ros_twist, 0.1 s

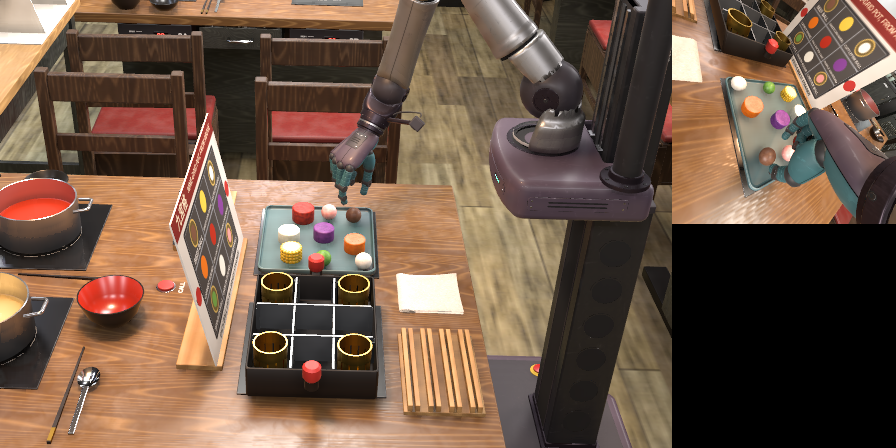R 421 -80 76, 0 1 -100, 70 71 1, 28, tips 15 17 125, 15 77 125, 7 44 74, -10 40 66, -21 39 60. Base. Camera 473 1589 1060, -1 -84 -54, -100 -1 3

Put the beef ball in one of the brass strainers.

twist: {linear: {x: 0.000, y: 0.000, z: 0.000}, angular: {x: 0.00, y: 0.00, z: 0.00}}
gripper: {position: 0.028}
thumb: {thumb_x: 0.000, thumb_y: 0.000, thumb_z: 0.000}
index: {index_x: 0.000, index_y: 0.000, index_z: 0.000}
middle: {middle_x: 0.000, middle_y: 0.000, middle_z: 0.000}
ring: {ring_x: 0.000, ring_y: 0.000, ring_z: 0.000}
little: {little_x: 0.000, little_y: 0.000, little_z: 0.000}
cmd_vel: {linear: {x: 0.000, y: 0.000}, angular: {z: 0.00}}
